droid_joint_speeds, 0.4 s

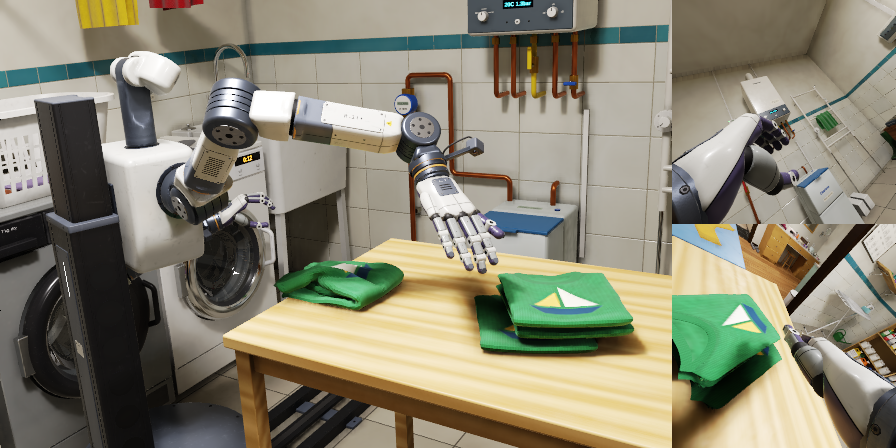R joints 17 130 -48 80 90 -68 86, 235 -820 913, -2 -8 -100, -34 -94 9, 17, tips 56 103 75, 26 135 106, 4 137 115, -16 135 108, -39 120 88. L joints -23 14 -4 136 55 -12 -41, 457 141 761, 85 -34 -41, -38 15 -91, 40, tips 15 -19 124, 21 -75 125, 4 -74 125, -13 -75 121, -27 -77 109. Torso joints 459. Base. Camera -594 -1581 1314, 58 77 -28, 78 -62 -7

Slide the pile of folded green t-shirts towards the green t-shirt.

[-0.42, -0.24, 0.39, -0.62, 0.18, -0.38, 0.04, 0.82, 0.000, 0.000, 0.000, 0.000, 0.000, 0.000, 0.000, 0.000, 0.000, 0.000, 0.000, 0.000, 0.000, 0.000, 0.000, 0.00, 0.00, 0.00, 0.00, 0.00, 0.00, 0.00, 0.58, 0.000, 0.000, 0.000, 0.000, 0.000, 0.000, 0.000, 0.000, 0.000, 0.000, 0.000, 0.000, 0.000, 0.000, 0.000, 0.000, 0.000, 0.000, 0.000]
